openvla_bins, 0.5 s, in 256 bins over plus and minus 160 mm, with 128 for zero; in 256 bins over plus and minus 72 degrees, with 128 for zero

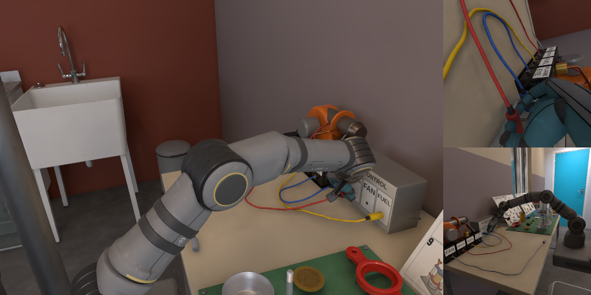R 313 121 837, 49 73 48, -29 -38 88, 5, tips 16 26 91, 15 49 92, 6 37 53. Base. Camera 509, -6 -91 -42

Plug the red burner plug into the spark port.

135 128 127 128 126 126 0 128 128 128 128 128 128 128 128 128 128 128 128
